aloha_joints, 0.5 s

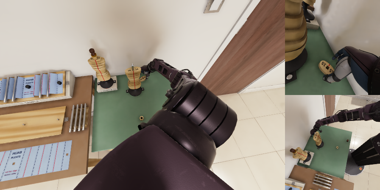R joints 13 46 -12 48 79 -36 -34, 451 -475 36, 0 10 -100, 100 -8 -1, 36, tips 12 6 104, 12 72 105, 5 37 62, -8 34 55, -18 33 50. Torso joints 767. Base. Head -49 61. Camera 94 -53 730, 32 -37 -87, -76 -65 0
[0.232, 0.799, -0.202, 0.846, 1.376, -0.632, -0.601, 0.45, 0.012, 0.006, 0.104, 0.012, 0.072, 0.105, 0.005, 0.037, 0.062, -0.008, 0.034, 0.055, -0.018, 0.033, 0.050, 0.767, 0.000, 0.000, 0.000, -0.858, 1.058]

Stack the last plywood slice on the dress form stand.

[0.257, 0.774, -0.193, 0.783, 1.398, -0.622, -0.673, 0.39, 0.012, 0.011, 0.104, 0.012, 0.066, 0.105, 0.005, 0.037, 0.062, -0.008, 0.035, 0.055, -0.018, 0.033, 0.050, 0.767, 0.000, 0.000, 0.000, -0.857, 1.058]
